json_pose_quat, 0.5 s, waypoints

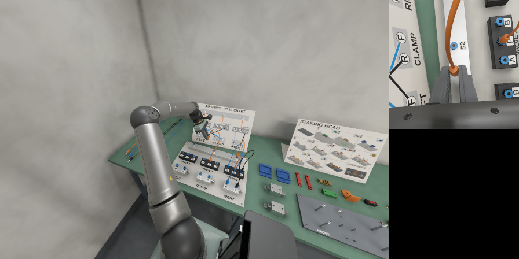R 146 -552 145, -47 -1 -88, -1 100 0, 11. Base. Head -67 39. Camera -34 71 730, 31 -71 -63, -92 -40 0
{"arm": {"position": [0.146, -0.552, 0.145], "rotation": [0.241, 0.005, -0.970, 0.002], "gripper": 0.011}, "base": [0.000, 0.000, 0.000], "head": [-1.162, 0.680]}

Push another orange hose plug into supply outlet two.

{"arm": {"position": [0.093, -0.552, 0.095], "rotation": [0.342, 0.009, -0.940, 0.003], "gripper": 0.000}}
